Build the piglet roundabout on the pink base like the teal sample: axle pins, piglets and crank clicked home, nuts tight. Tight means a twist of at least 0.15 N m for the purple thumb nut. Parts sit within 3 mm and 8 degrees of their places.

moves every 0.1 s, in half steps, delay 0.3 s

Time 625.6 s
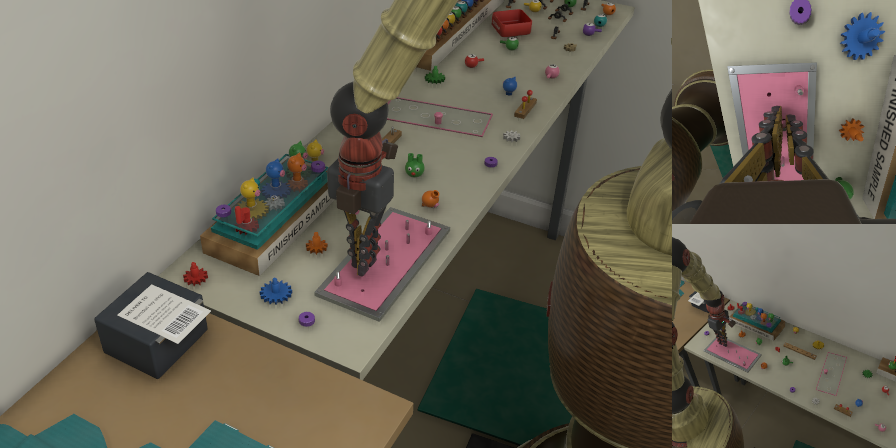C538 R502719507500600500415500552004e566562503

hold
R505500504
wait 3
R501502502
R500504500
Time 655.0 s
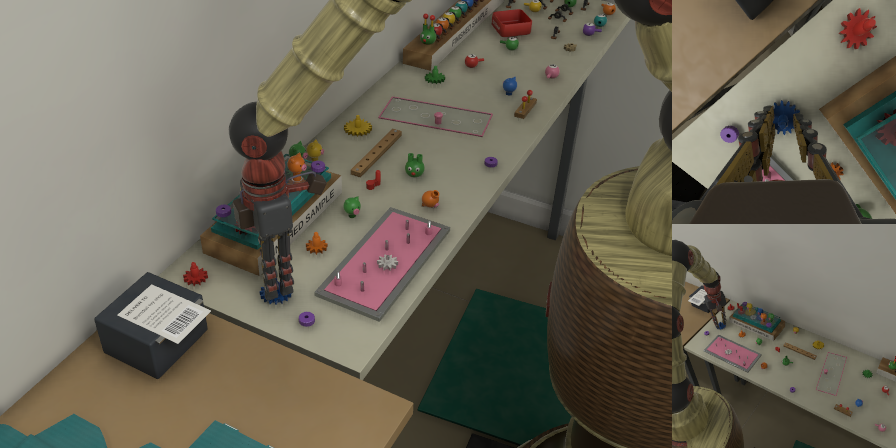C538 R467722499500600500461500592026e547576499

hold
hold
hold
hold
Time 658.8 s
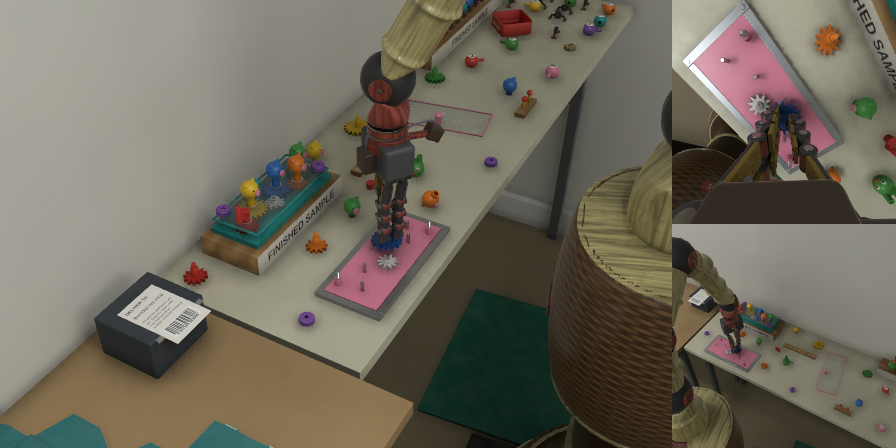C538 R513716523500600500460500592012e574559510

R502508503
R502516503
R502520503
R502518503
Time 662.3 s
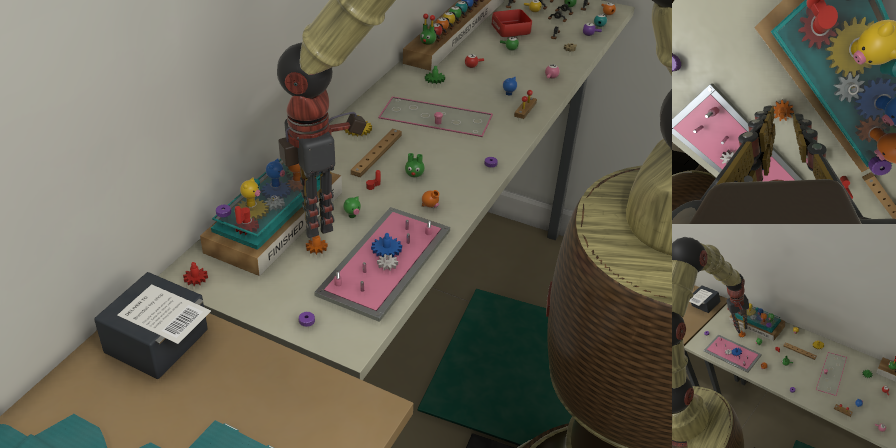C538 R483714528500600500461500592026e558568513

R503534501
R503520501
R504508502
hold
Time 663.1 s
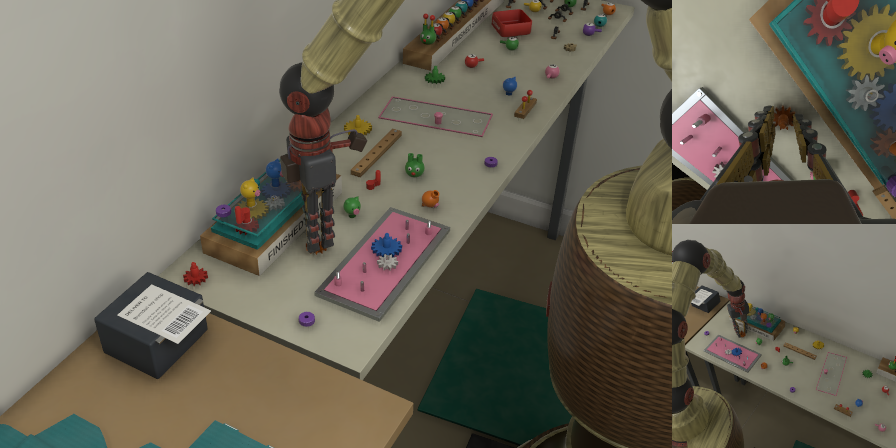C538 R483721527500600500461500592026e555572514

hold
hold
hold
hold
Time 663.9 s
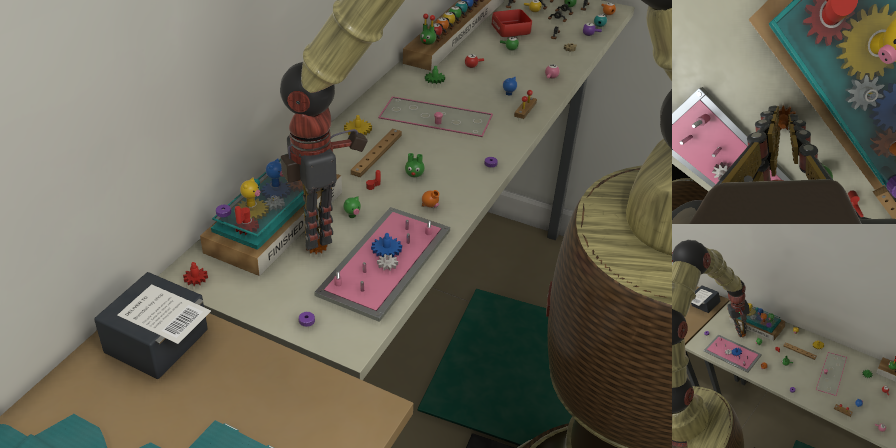C538 R483722528500600500461500592012e555572514

R504496502
R506490501
R516474502500502500500
R530460502500506500500
R553448503500510500500
R573448502500514500500
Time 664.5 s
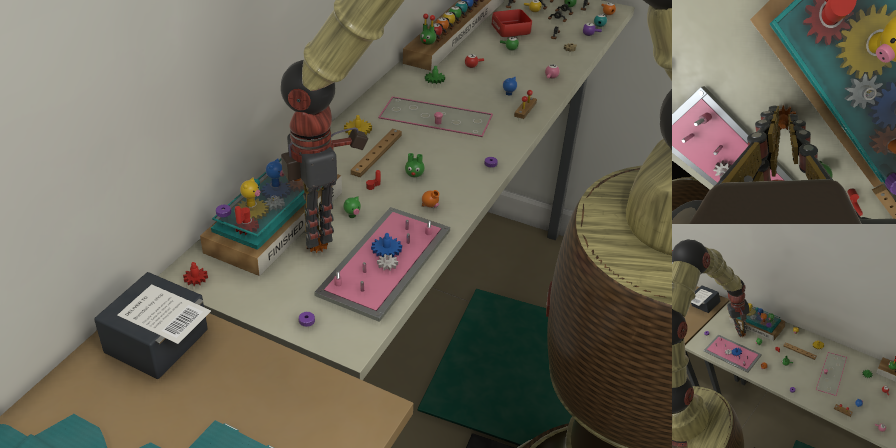C538 R484719527500600500462500592012e556570514

R588454502499518498500
R592462501499520498500
R598474502499520498500
R598486502499520498500
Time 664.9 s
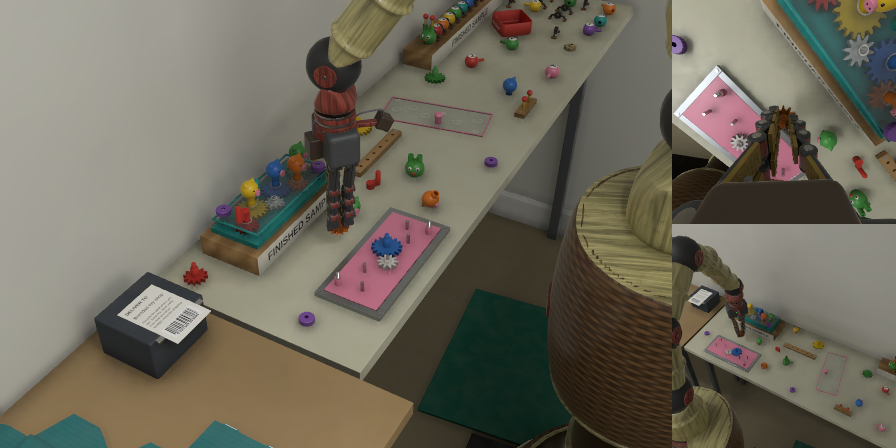C538 R497709527499600500471499596012e569560512

R589506501499518498500
R573522502499516498500
R549536501499510498500
R527540504499506498500
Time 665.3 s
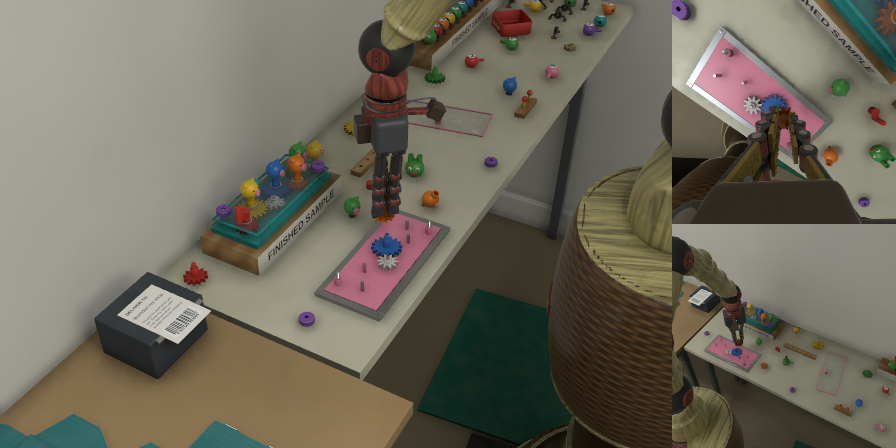C538 R516705527499600500484499599012e583553510

R512532504
R504518502
R504508502
R504504502
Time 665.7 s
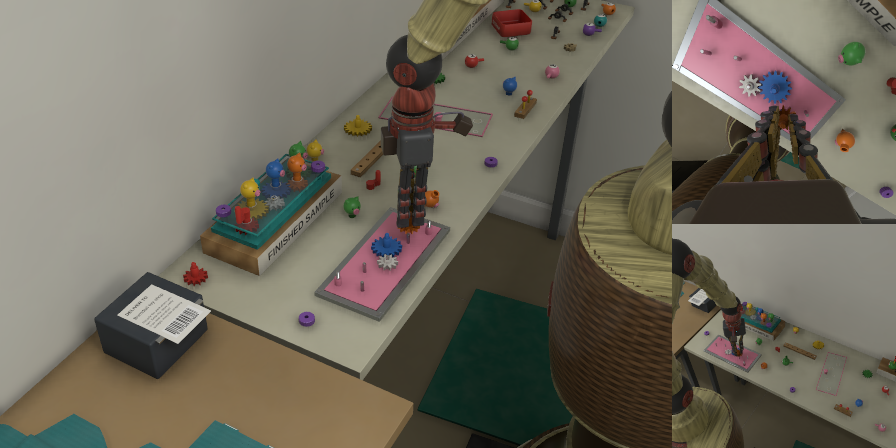C538 R523712527500600500490500599012e581555511

hold
R502502503
hold
hold
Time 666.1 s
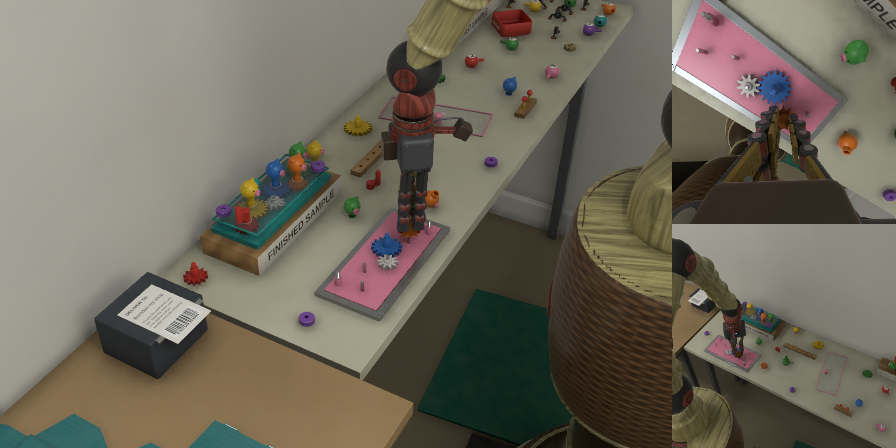C538 R523713527500600500490500599012e581556512

R502504503
R502506503498498501500
R502508503
R503510505
R502510503
R504510502
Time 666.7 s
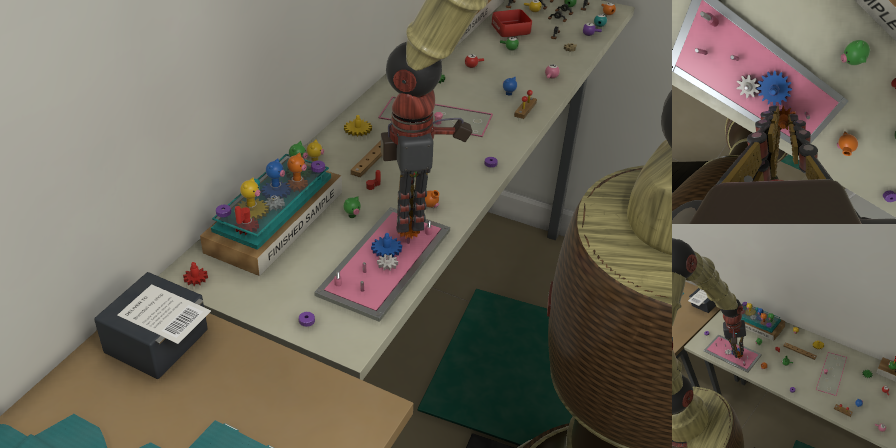C538 R523714527499600500489500599012e580556512

hold
hold
hold
R502508503
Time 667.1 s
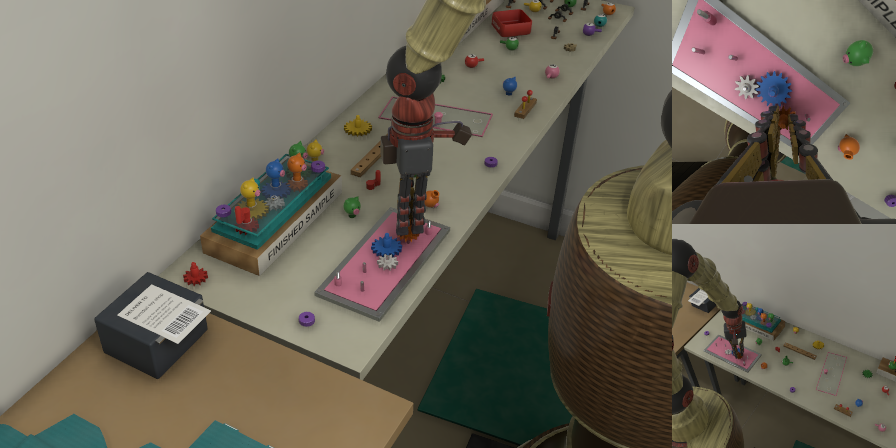C538 R523716527499600500489500599012e579557512

R502516503
R502520503
R502518503
R504512502
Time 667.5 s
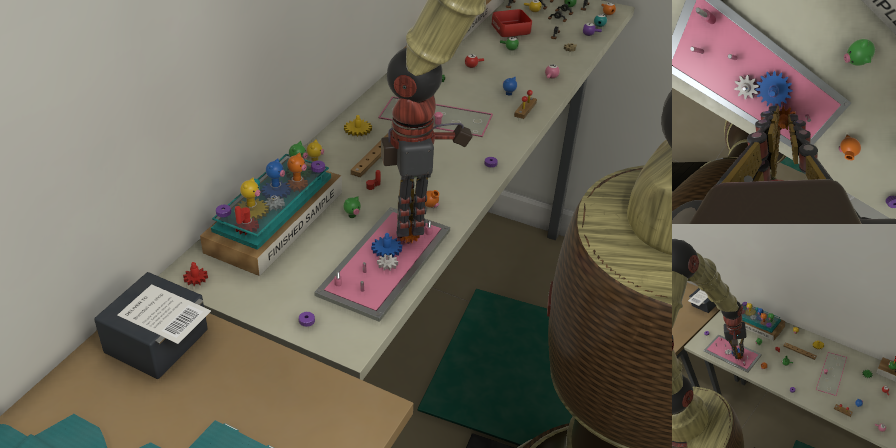C538 R523717527499600500489500599012e578558513

hold
hold
R504502502497500499510
R504502502497500499509
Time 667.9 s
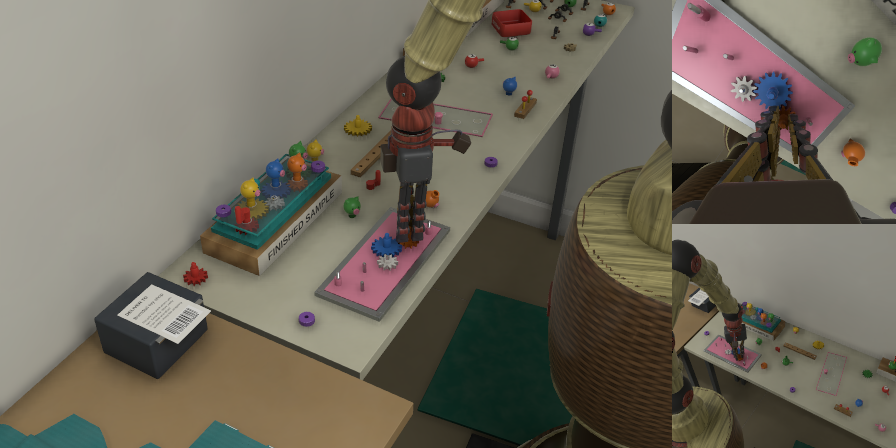C538 R523719527499600500489500599012e577559513

hold
R502502503500500500500
hold
hold
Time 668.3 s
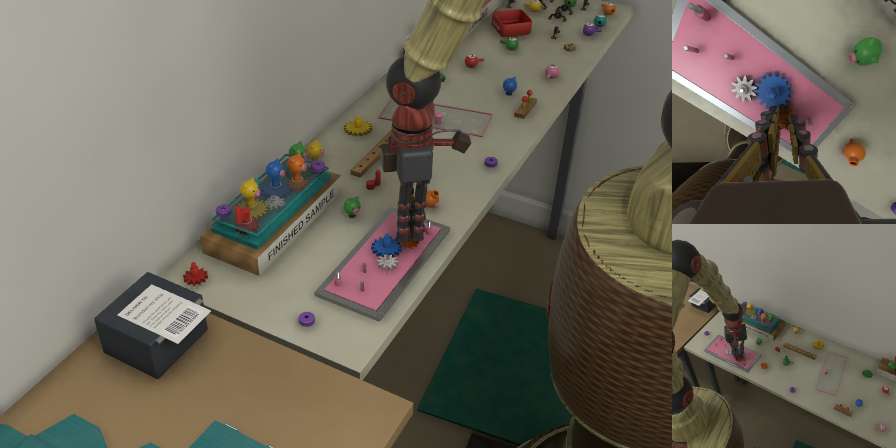C538 R523719527500600499489501599012e577559514

hold
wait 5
R504492502
R504482502
R502470503
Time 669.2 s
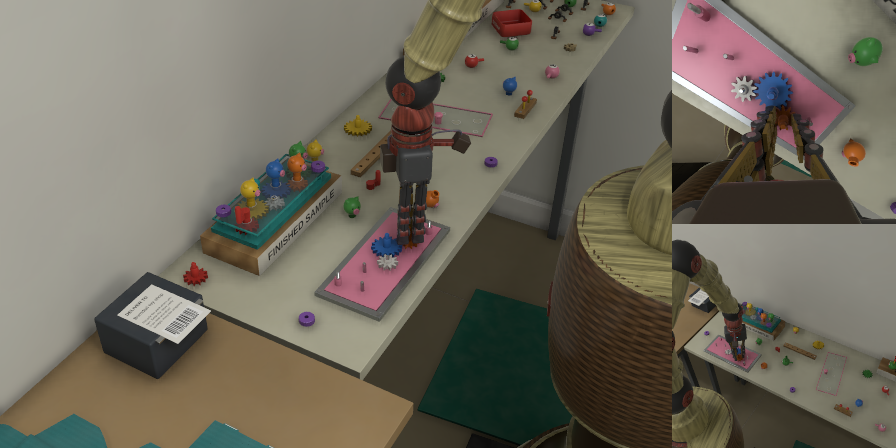C538 R523719527500600500489500599021e577559513

R504464507
R505464523498502501500
R510472544498504501505
R515482574499508498500
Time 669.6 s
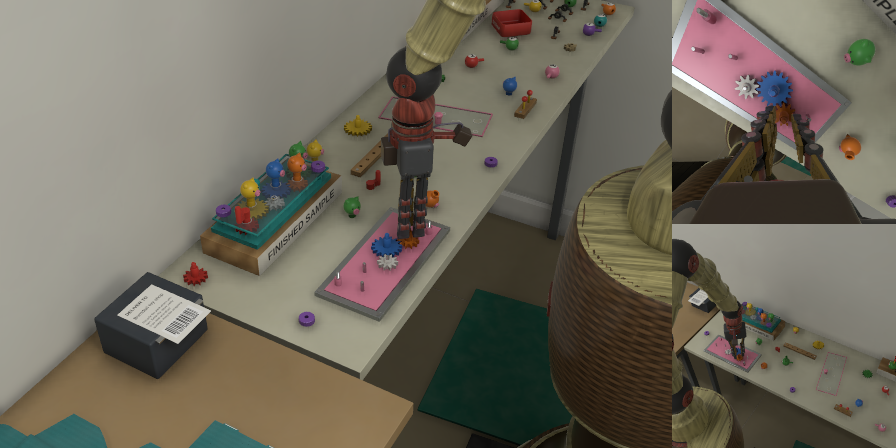C538 R523714527499600500489500599021e581556512

R518486599499510498500
R519490612500512500500
R523494614500514500500
R525498613502514499500
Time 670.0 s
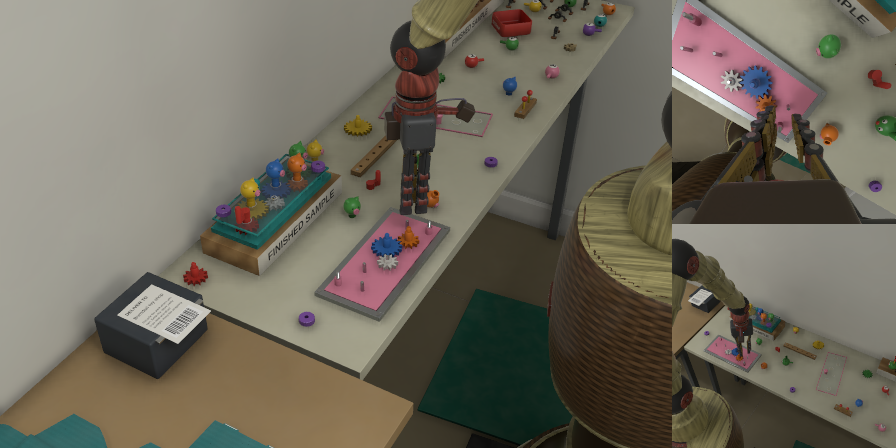C538 R526708543499600499495501600026e584555517

R524500616502512499500
R522502617502512499500
R522504617502512499500
R521504615502514499500
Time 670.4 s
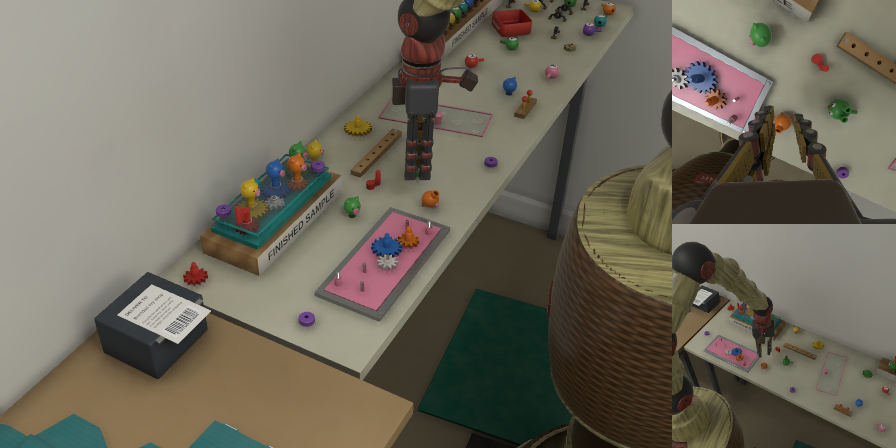C538 R529707563499600499503501600026e586557528

R521504615502514499500
R521504615502512499500
R523508614502512499500
R521508615502512499500
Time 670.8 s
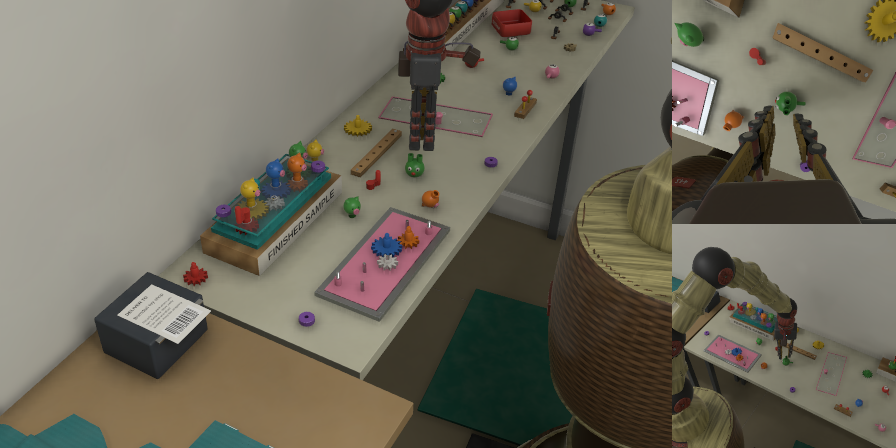C538 R533707586499600499513501599026e586561540

R521508615502514499500
R522508613502514499500
R521508615502512499500
R521508615502512499500
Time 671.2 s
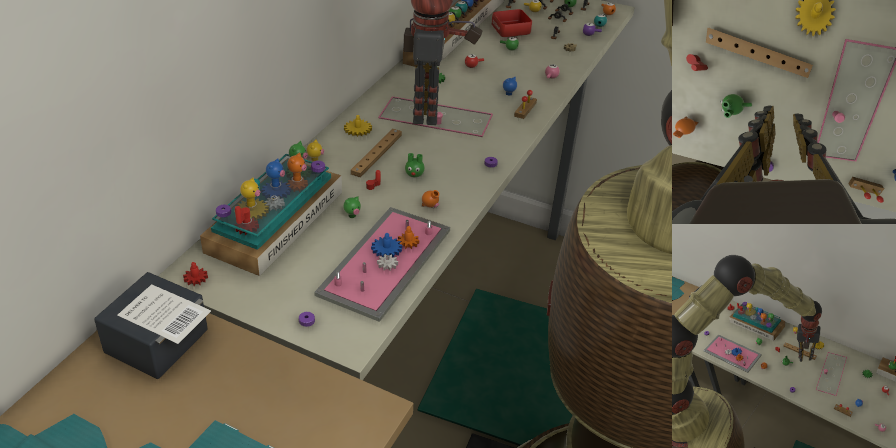C538 R538708610499600499521501598026e586568553

R521508615502512499500
R522510613500514500500
R522512613501514502500
R522512613503512501500
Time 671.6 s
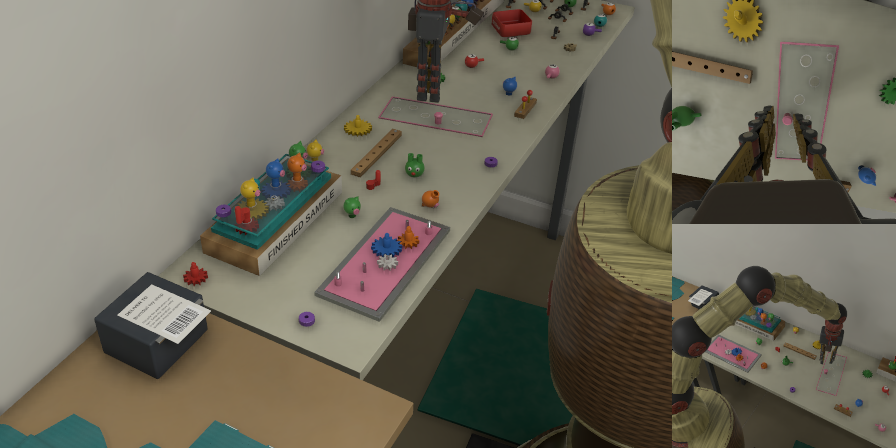C538 R542709633500600499530501595026e587577566

R520512614502512499500
R519514612502512499500
R520518607503512501500
R517520587503510501500
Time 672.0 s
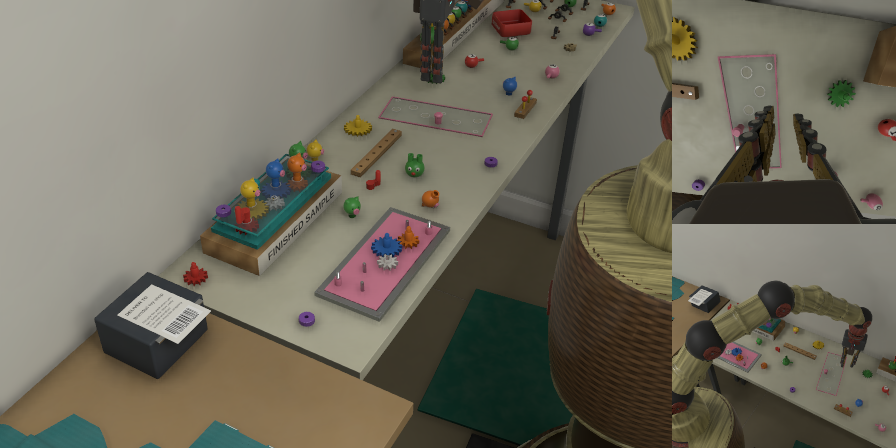C538 R546710659500600499540501592026e589590579

R513516563503508501500
R506512534
hold
hold
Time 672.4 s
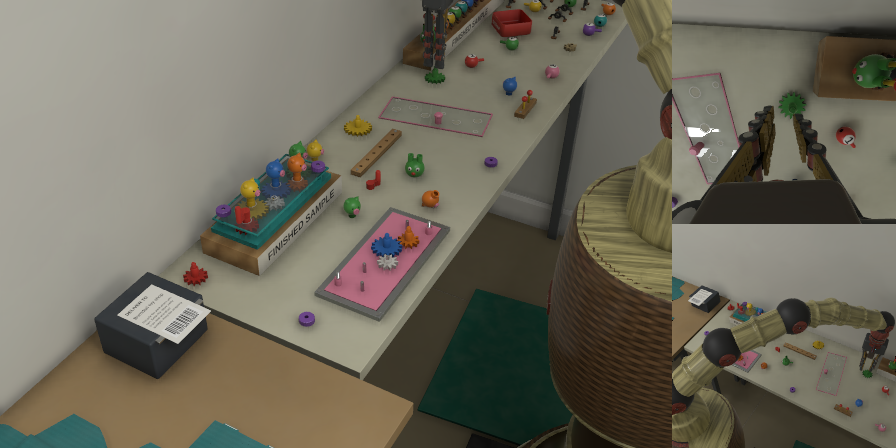C538 R549714675500600499545501589026e590605589

Re473480489
hold
hold
R499520503
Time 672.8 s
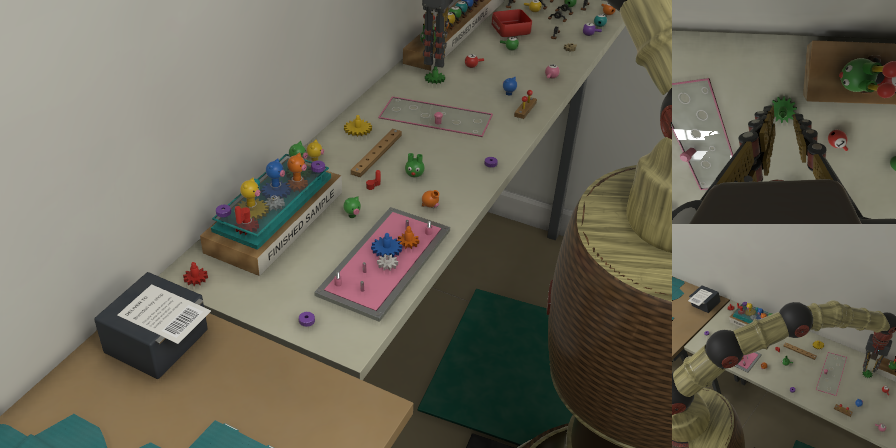C538 R549714675500600500546500589026e590606590

R497534502499500498500
R497542499
R499536503
R501524502
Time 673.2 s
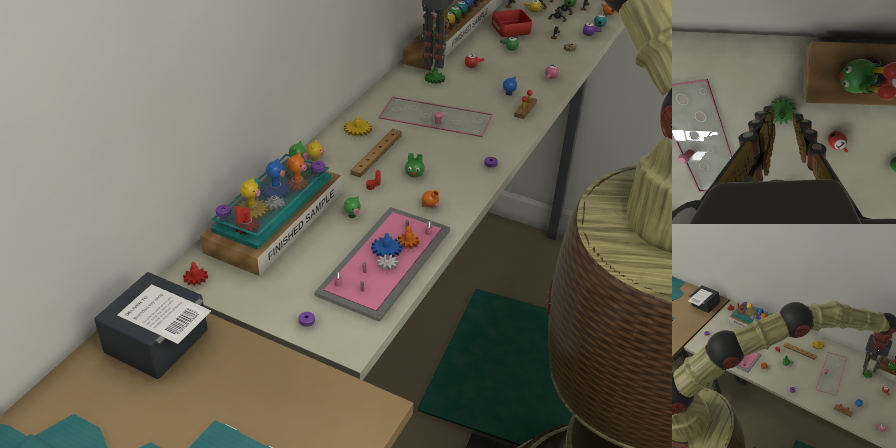C538 R549717675500600500546500589026e589608591

hold
hold
R502500503500500500481
hold
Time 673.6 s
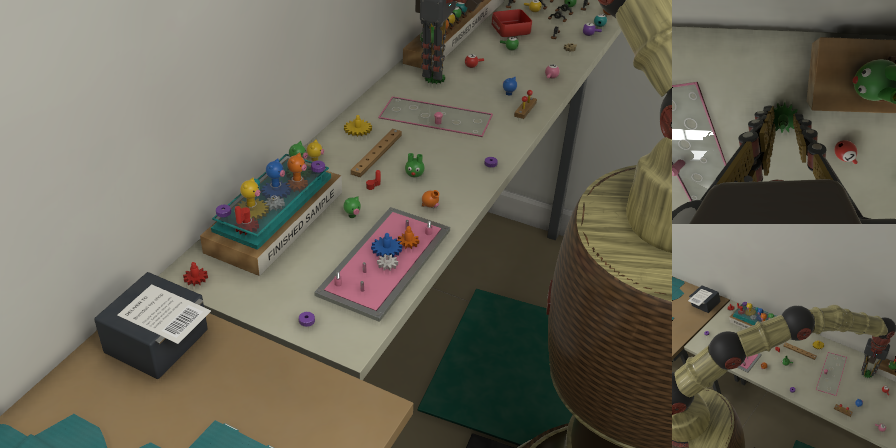C538 R549722675501600500546500589026e589611591

hold
R501504502
hold
hold
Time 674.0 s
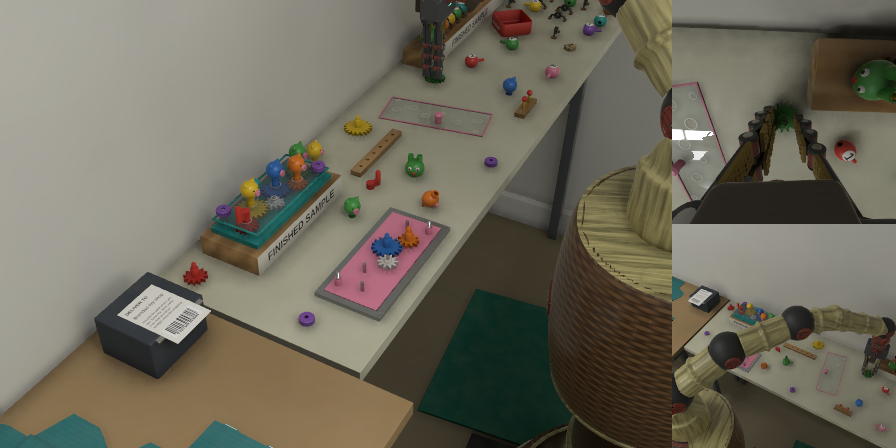C538 R549721675501600500546500589025e589611591

hold
hold
hold
hold
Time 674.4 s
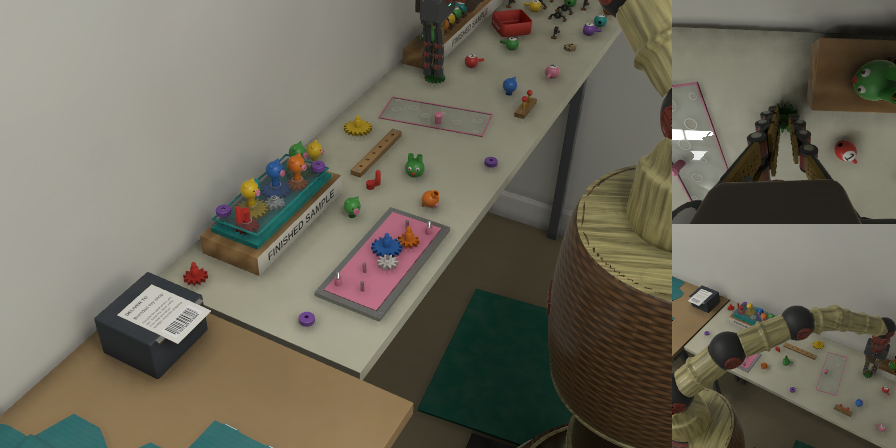C538 R549721675501600500546500589012e589611591

hold
hold
R499504503
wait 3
R503500501
R501494497
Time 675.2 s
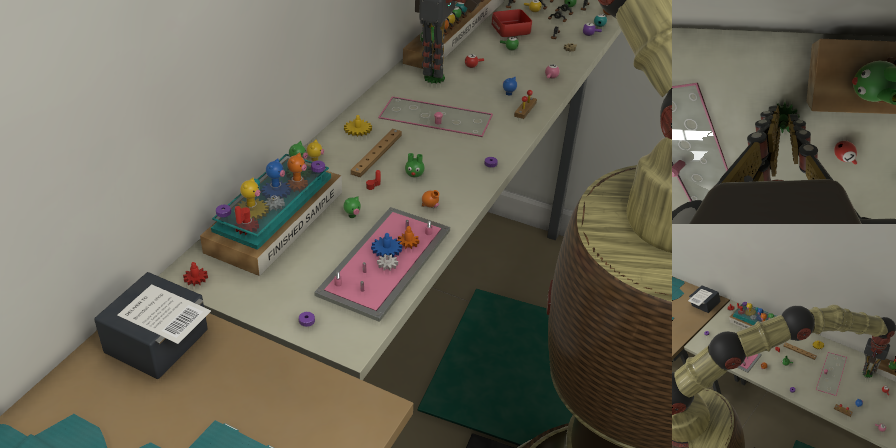C538 R548722675501600500546500589012e588611591

R498478482501504502500
R493464461500506500500
R490460430500512500500
R485466405497516499500
R483474391497518499500
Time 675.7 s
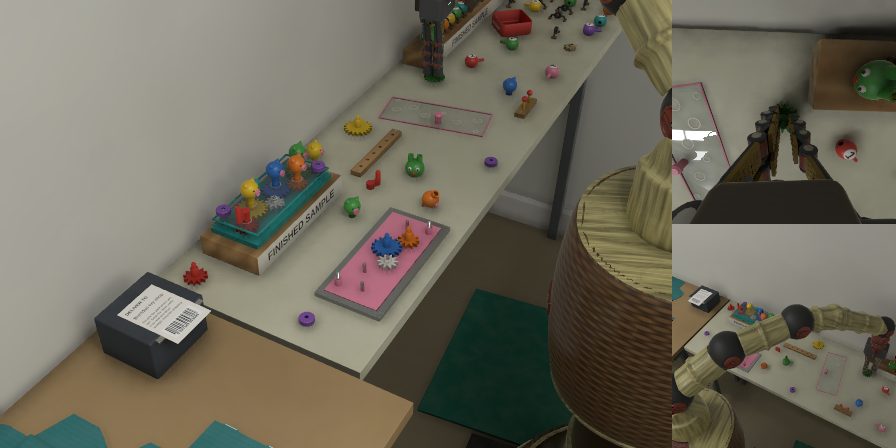C538 R548719673500600501547499588012e589604588

R482480390497518499500
R482486390497518499500
R481488388497518499500
R481490388498518501500
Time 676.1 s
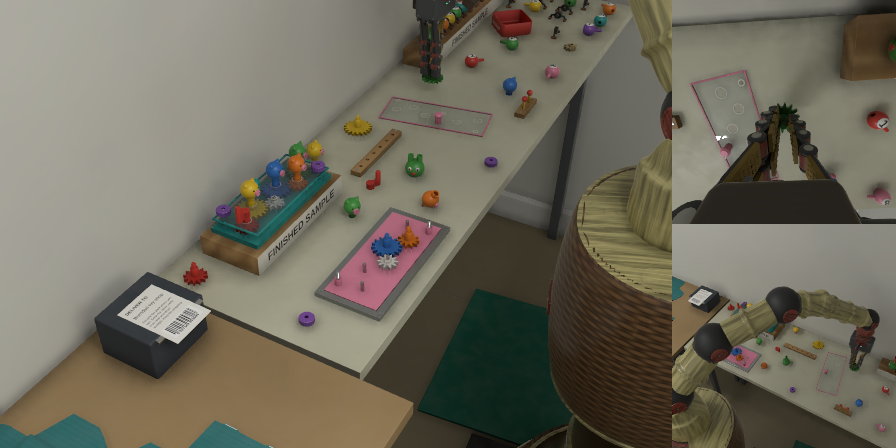C538 R544711653500600501556499583012e587586576

R481492388498518501500
R481492388496518501500
R481494388496518501500
R481496388497518499500
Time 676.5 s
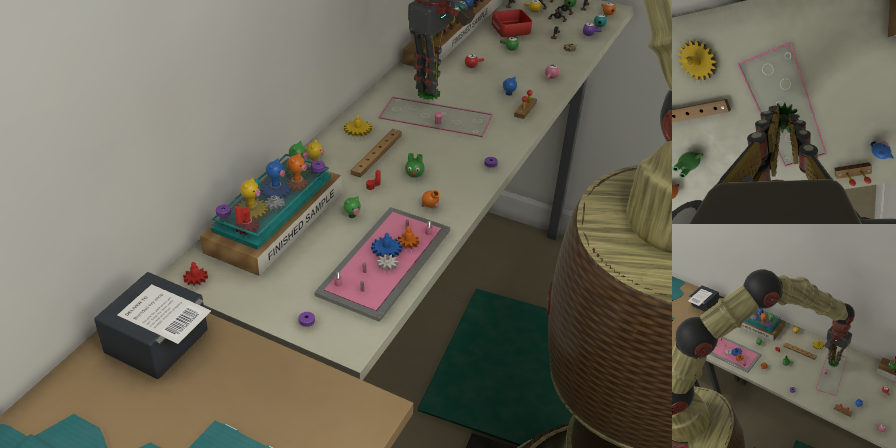C538 R540709630500600501567499575012e586574562

R481498388498518501500
R481498385498518501500
R483498387497518499500
R481500388497518499500
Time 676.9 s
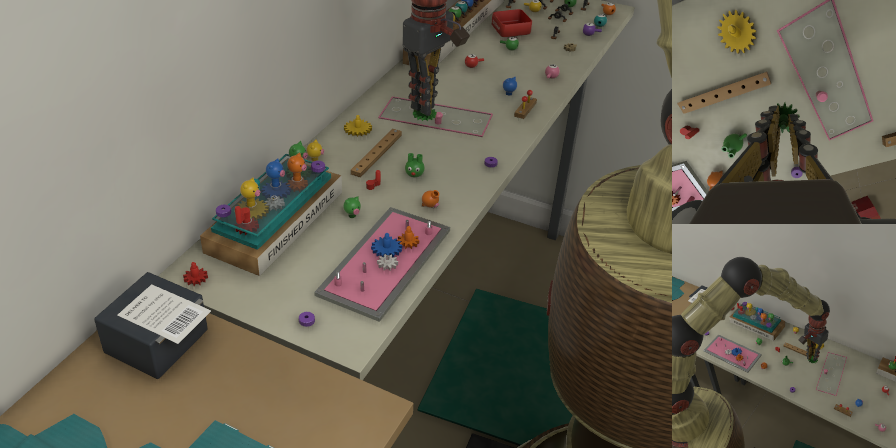C538 R536707606501600501576499565012e585565548

R480502391497518499500
R481504388498518501500
R481504388498518501500
R481506388497518502500
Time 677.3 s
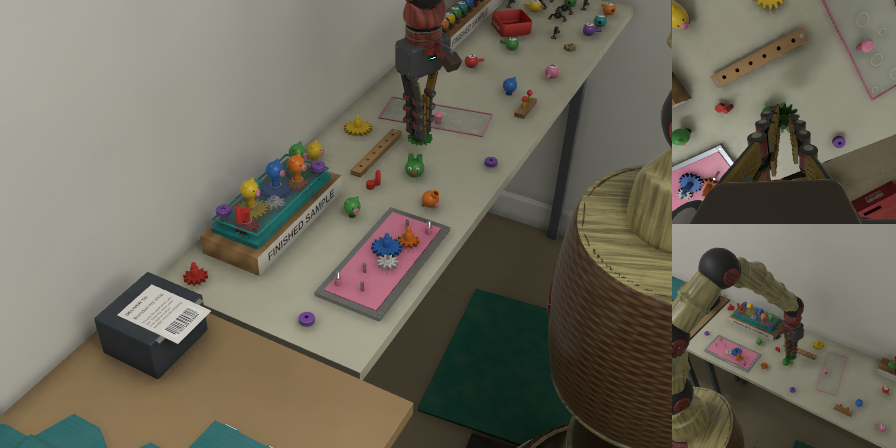C538 R531707579501600501584499554012e584559536

R482510390497518502500
R480514391498518501500
R481516395497518499500
R485522416497514499500
